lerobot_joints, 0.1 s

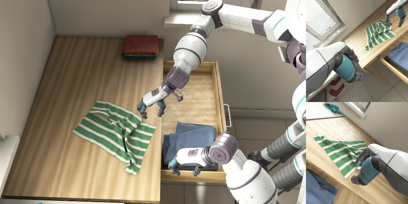R joints 84 51 -87 116 31 -66 72, 666 -143 210, 1 0 -100, 100 9 1, 50, tips 21 23 153, 30 93 154, 6 93 155. L joints 27 42 -5 138 40 -92 21, 530 254 329, 0 0 -100, -97 26 0, 45, tips 22 -25 153, 30 -91 154, 6 -91 155. Torso joints 495. Base. Camera 682 1061 1618, -1 -67 -74, -100 1 1
{"right_j1.pos": 84.2, "right_j2.pos": 51.0, "right_j3.pos": -87.3, "right_j4.pos": 116.2, "right_j5.pos": 31.2, "right_j6.pos": -66.0, "right_j7.pos": 72.1, "right_grip.pos": 42, "right_thumb_x.pos": 21.4, "right_thumb_y.pos": 22.6, "right_thumb_z.pos": 153.5, "right_index_x.pos": 29.6, "right_index_y.pos": 93.3, "right_index_z.pos": 154.4, "right_middle_x.pos": 5.8, "right_middle_y.pos": 93.4, "right_middle_z.pos": 155.0, "left_j1.pos": 27.3, "left_j2.pos": 41.5, "left_j3.pos": -4.5, "left_j4.pos": 138.3, "left_j5.pos": 40.1, "left_j6.pos": -92.2, "left_j7.pos": 21.3, "left_grip.pos": 38, "left_thumb_x.pos": 21.6, "left_thumb_y.pos": -25.4, "left_thumb_z.pos": 153.3, "left_index_x.pos": 29.8, "left_index_y.pos": -90.6, "left_index_z.pos": 154.4, "left_middle_x.pos": 5.5, "left_middle_y.pos": -90.9, "left_middle_z.pos": 154.6, "t1.pos": 495.5, "forward.pos": 0.0, "left.pos": 0.0, "turn_left.pos": 0.0}

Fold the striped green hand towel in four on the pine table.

{"right_j1.pos": 84.2, "right_j2.pos": 50.9, "right_j3.pos": -87.4, "right_j4.pos": 116.0, "right_j5.pos": 31.3, "right_j6.pos": -65.5, "right_j7.pos": 71.6, "right_grip.pos": 39, "right_thumb_x.pos": 21.4, "right_thumb_y.pos": 25.6, "right_thumb_z.pos": 152.5, "right_index_x.pos": 29.6, "right_index_y.pos": 91.3, "right_index_z.pos": 154.4, "right_middle_x.pos": 5.8, "right_middle_y.pos": 90.4, "right_middle_z.pos": 154.0, "left_j1.pos": 28.3, "left_j2.pos": 41.0, "left_j3.pos": -5.5, "left_j4.pos": 136.9, "left_j5.pos": 40.2, "left_j6.pos": -91.2, "left_j7.pos": 20.3, "left_grip.pos": 36, "left_thumb_x.pos": 21.6, "left_thumb_y.pos": -26.4, "left_thumb_z.pos": 153.3, "left_index_x.pos": 29.8, "left_index_y.pos": -89.6, "left_index_z.pos": 154.4, "left_middle_x.pos": 5.5, "left_middle_y.pos": -88.9, "left_middle_z.pos": 154.6, "t1.pos": 495.5, "forward.pos": 0.0, "left.pos": 0.0, "turn_left.pos": 0.0}
